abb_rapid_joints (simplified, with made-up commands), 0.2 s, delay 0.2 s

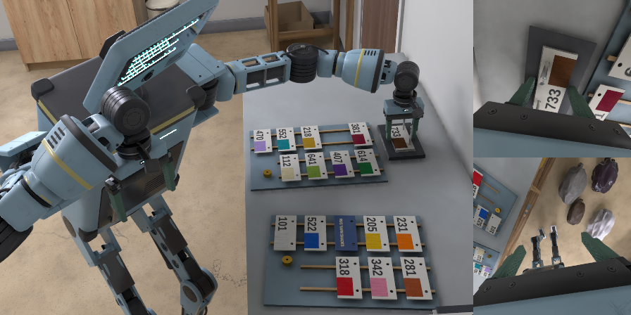R joints 141 37 -70 106 -60 115 -101, 398 -167 363, 0 0 -100, 0 -100 0, 110. L joints 98 78 -76 50 90 -83 -72, 416 742 33, -1 0 -100, -69 -72 0, 66. Torso joints 395. Base. Camera 1186 -592 1088, -61 52 -59, 69 71 -9
T_ROB_R: MoveAbsJ [140.7,36.9,-70.0,106.1,-60.2,115.3,-100.6], v10, fine, tool0;
T_ROB_R: g_MoveTo 110.0;
T_ROB_L: MoveAbsJ [97.9,77.5,-76.3,49.7,90.1,-83.1,-72.2], v10, fine, tool0;
T_ROB_L: g_MoveTo 66.0;
Set_torso [395.0];
Set_base [0.0,0.0,0.0];

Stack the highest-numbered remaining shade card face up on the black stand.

T_ROB_L: MoveAbsJ [104.3,81.2,-72.1,57.4,85.5,-92.9,-68.2], v300, fine, tool0;
